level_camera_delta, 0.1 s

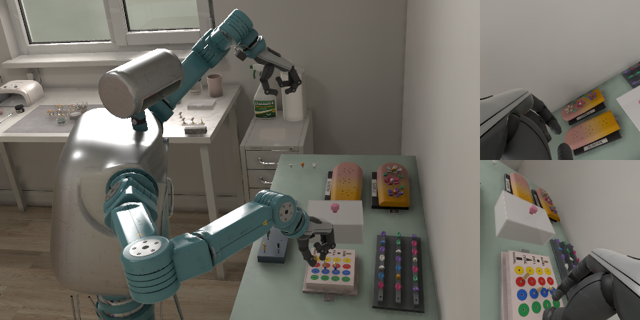R 104 787 1033, 5 100 3, 84 -6 54, 5, tips 15 32 125, 16 61 126, 6 43 74. L 63 543 1437, 0 100 0, -100 0 -10, 8, tips 18 -31 106, 18 -63 108, 6 -43 74. Base. Camera 879, -4 45 89, 100 9 0

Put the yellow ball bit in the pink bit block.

R457500475500500501501t500500500i500500500m500500500 L500500500500500500501i501500500m500500500 B500500500
